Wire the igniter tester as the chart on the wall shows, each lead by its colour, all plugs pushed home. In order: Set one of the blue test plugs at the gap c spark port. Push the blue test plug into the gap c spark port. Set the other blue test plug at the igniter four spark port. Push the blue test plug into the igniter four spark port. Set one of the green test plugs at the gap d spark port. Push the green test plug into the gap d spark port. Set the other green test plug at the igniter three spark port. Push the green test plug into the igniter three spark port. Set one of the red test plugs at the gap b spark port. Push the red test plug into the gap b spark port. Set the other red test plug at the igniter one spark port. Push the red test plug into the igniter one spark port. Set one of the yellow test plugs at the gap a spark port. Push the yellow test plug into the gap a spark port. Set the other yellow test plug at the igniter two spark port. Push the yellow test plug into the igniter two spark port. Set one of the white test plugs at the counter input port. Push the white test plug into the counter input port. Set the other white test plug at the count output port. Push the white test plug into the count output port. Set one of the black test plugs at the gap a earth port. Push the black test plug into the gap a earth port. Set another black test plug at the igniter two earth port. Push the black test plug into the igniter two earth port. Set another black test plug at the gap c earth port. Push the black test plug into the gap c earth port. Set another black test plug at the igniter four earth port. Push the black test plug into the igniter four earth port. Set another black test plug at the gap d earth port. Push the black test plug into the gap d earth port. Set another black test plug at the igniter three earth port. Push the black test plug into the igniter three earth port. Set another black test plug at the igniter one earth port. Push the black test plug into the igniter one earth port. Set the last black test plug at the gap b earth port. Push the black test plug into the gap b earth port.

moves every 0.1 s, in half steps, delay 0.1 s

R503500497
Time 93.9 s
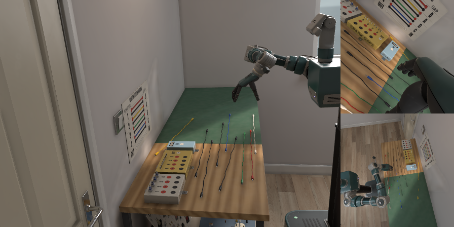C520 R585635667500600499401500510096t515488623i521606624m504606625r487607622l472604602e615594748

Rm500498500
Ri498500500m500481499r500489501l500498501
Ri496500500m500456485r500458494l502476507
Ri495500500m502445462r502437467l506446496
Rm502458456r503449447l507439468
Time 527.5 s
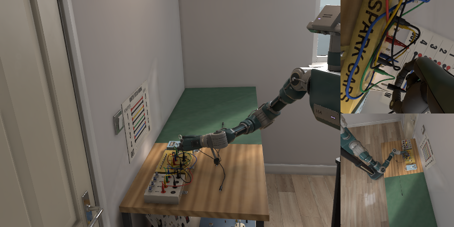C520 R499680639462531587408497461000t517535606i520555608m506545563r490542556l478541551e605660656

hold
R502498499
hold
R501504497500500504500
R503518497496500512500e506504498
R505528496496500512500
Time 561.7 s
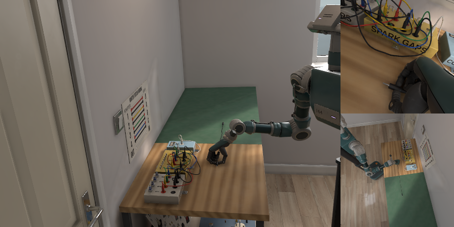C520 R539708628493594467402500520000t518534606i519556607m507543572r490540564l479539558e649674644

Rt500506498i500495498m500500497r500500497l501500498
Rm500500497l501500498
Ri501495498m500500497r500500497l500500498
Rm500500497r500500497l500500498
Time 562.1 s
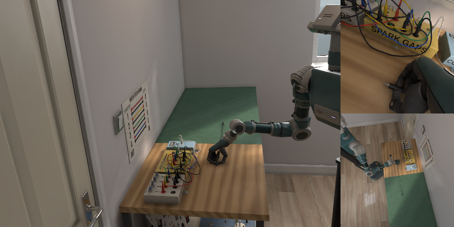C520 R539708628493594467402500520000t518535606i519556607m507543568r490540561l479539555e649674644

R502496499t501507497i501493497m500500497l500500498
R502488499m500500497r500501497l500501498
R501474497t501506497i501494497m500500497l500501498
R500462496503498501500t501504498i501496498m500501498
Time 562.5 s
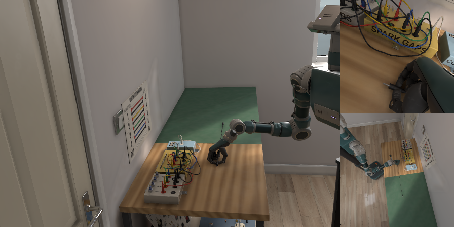C520 R539705628494594467402500520000t518535606i519555608m507543565r490540557l479540552e649673645

R502450493504496500500t501503499i501497499r499502499l500501499
R502440489510494498500t500503499m500501500r499502500l500501500
R503432480518490497500m500500501
R505424466525486497500i500496498
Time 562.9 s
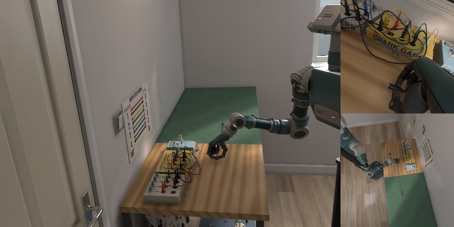C520 R539696627495596472401500517000t518535606i519556608m507544564r490542557l478541552e645672649

R507426450527482498500t500505498i500495497
R509440433531480497500t501506498m500501499
R510458417533480498500t501506497i501494496r500501499l500500499
R508474412534480500500t501507497i501493496
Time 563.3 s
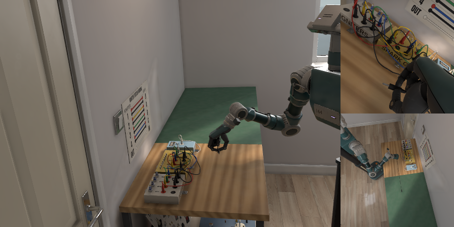C520 R541681615499600495400499503000t518535606i519555608m507545564r490543557l478541552e632670652

R505488411532480501500t501507496m500500499
R502494414534480500500
R499496417533480503500t501508496i501492496
R495496419534478505500
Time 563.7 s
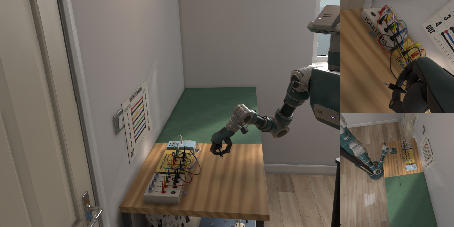C520 R541680598497598520401499489000t518536606i519555608m507545563r490543556l478541551e616670646

R490498421532478505500t501506497i501493496
R484496423533480507500t501506498i501494497
R476496426533480507500t501503499i501496498
R470492430531480510500m500500501l501500501
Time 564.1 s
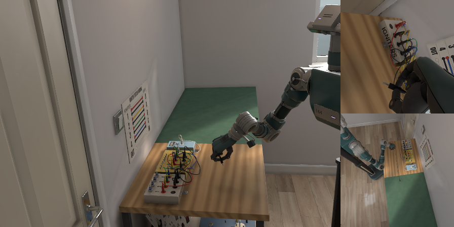C520 R537679585490591539403499476000t518535606i519555608m507545563r490543556l478541551e602670634

R461490436530478512500r500499501
R454488440530478512500t500504498m500499502
R446486447531480514500
R439484452531480514500l500500501
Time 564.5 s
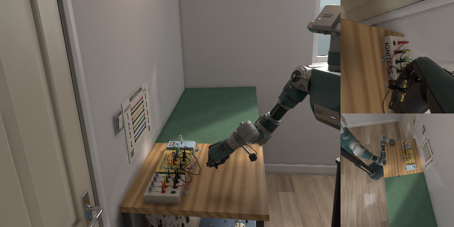C520 R528676573476579556408500462000t518535606i519555608m507544564r490542557l478541552e591667624

R436484460529480515500
R430484462528478517500t501505498i501495497m500501499l500500499
R425486466529478519500t501506497i501494496r500501499
R419490471527480520500t501507497i501493496e460468485
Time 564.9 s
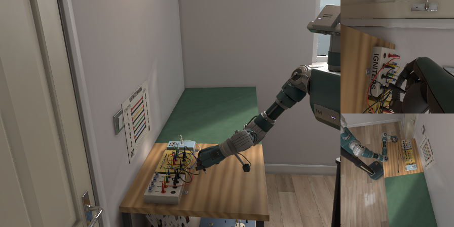C520 R510672564457559568415500447000t519535606i519555608m507545564r490542557l478541551e582662618

R416496476525480521500t500508497m500500499r500501499
R412500482523480521500i502492496
R417510484518482521500t501508496
R426518489515484518500
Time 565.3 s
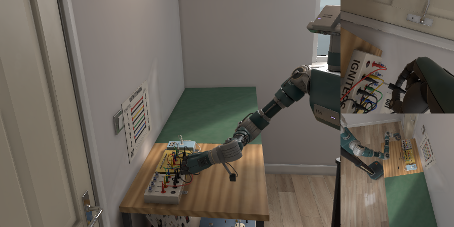C520 R491672561441540571423498437000t518536606i520555608m507545563r490543556l478541551e576656615

R446528492511488513500
R466536495507492508500
R486538497502496506500
R497532499t501506497i500493496r500500499l500501500
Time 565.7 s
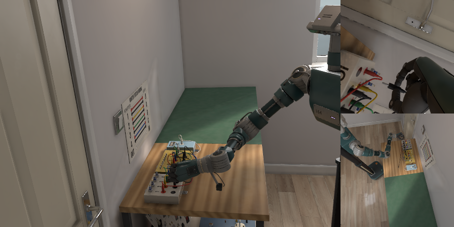C520 R482678560435531569426497432000t519536606i520555608m507545563r490543556l478541551e575655612

R502522499t500504498i499495497
Rt500503498i499496497r500499500l501500500
Rm500500501r500500501l501499501
hold
